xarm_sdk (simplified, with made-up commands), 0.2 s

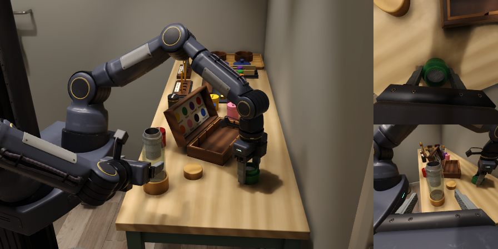R 387 -62 140, -9 92 -37, 100 10 0, 95. L 616 162 19, 0 0 -100, 33 94 0, 62. Base. Camera 813 -776 672, -34 82 -46, 93 37 -2
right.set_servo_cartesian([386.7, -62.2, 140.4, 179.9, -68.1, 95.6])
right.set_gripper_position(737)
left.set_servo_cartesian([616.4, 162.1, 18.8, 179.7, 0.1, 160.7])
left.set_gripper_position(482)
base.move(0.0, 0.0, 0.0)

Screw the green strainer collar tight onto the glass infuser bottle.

right.set_servo_cartesian([386.5, -62.5, 140.4, 180.0, -68.2, 95.5])
left.set_servo_cartesian([616.6, 161.9, 18.7, 179.7, 0.2, 160.7])
left.set_gripper_position(409)
base.move(0.0, -0.1, 0.0)
